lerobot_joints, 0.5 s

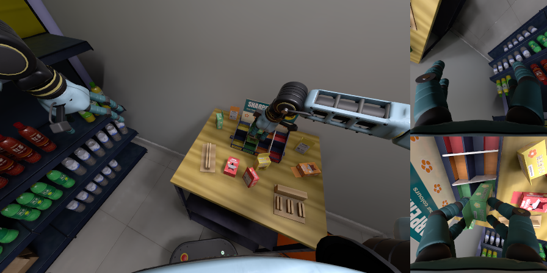R joints 100 66 -104 117 -106 70 86, 502 -259 141, 36 1 -93, -80 52 -30, 28, tips 18 -22 131, 19 23 131, -19 23 131, -19 -21 131. L joints 82 65 -55 119 83 -105 -28, 461 270 292, 34 3 -94, -20 98 -4, 112, tips 19 66 131, 19 -66 131, -19 -66 131, -19 66 131. Torso joints 727. Base. Camera 130 -8 573, 64 -7 -77, -10 -99 0
{"right_j1.pos": 99.6, "right_j2.pos": 66.4, "right_j3.pos": -104.2, "right_j4.pos": 117.2, "right_j5.pos": -105.9, "right_j6.pos": 69.6, "right_j7.pos": 85.7, "right_grip.pos": 25, "right_thumb_x.pos": 18.5, "right_thumb_y.pos": -21.6, "right_thumb_z.pos": 130.8, "right_index_x.pos": 18.6, "right_index_y.pos": 22.7, "right_index_z.pos": 131.3, "right_middle_x.pos": -18.6, "right_middle_y.pos": 22.7, "right_middle_z.pos": 131.3, "right_ring_x.pos": -18.6, "right_ring_y.pos": -21.3, "right_ring_z.pos": 130.9, "left_j1.pos": 82.2, "left_j2.pos": 64.8, "left_j3.pos": -55.1, "left_j4.pos": 119.5, "left_j5.pos": 83.3, "left_j6.pos": -105.0, "left_j7.pos": -28.1, "left_grip.pos": 100, "left_thumb_x.pos": 18.6, "left_thumb_y.pos": 66.1, "left_thumb_z.pos": 131.0, "left_index_x.pos": 18.6, "left_index_y.pos": -66.1, "left_index_z.pos": 131.0, "left_middle_x.pos": -18.6, "left_middle_y.pos": -66.1, "left_middle_z.pos": 131.0, "left_ring_x.pos": -18.6, "left_ring_y.pos": 66.1, "left_ring_z.pos": 131.0, "t1.pos": 727.3, "forward.pos": 0.0, "left.pos": 0.0, "turn_left.pos": 0.0}

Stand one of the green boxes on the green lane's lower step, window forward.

{"right_j1.pos": 95.7, "right_j2.pos": 65.1, "right_j3.pos": -106.0, "right_j4.pos": 116.0, "right_j5.pos": -110.4, "right_j6.pos": 66.3, "right_j7.pos": 88.1, "right_grip.pos": 12, "right_thumb_x.pos": 18.5, "right_thumb_y.pos": -19.7, "right_thumb_z.pos": 131.1, "right_index_x.pos": 18.6, "right_index_y.pos": 18.0, "right_index_z.pos": 129.7, "right_middle_x.pos": -18.6, "right_middle_y.pos": 18.8, "right_middle_z.pos": 130.8, "right_ring_x.pos": -18.6, "right_ring_y.pos": -17.6, "right_ring_z.pos": 129.9, "left_j1.pos": 82.2, "left_j2.pos": 64.8, "left_j3.pos": -55.1, "left_j4.pos": 119.4, "left_j5.pos": 83.3, "left_j6.pos": -105.0, "left_j7.pos": -28.2, "left_grip.pos": 100, "left_thumb_x.pos": 18.6, "left_thumb_y.pos": 66.1, "left_thumb_z.pos": 131.0, "left_index_x.pos": 18.6, "left_index_y.pos": -66.2, "left_index_z.pos": 131.0, "left_middle_x.pos": -18.6, "left_middle_y.pos": -66.2, "left_middle_z.pos": 131.0, "left_ring_x.pos": -18.6, "left_ring_y.pos": 66.2, "left_ring_z.pos": 131.0, "t1.pos": 727.3, "forward.pos": 0.1, "left.pos": -0.1, "turn_left.pos": 0.0}
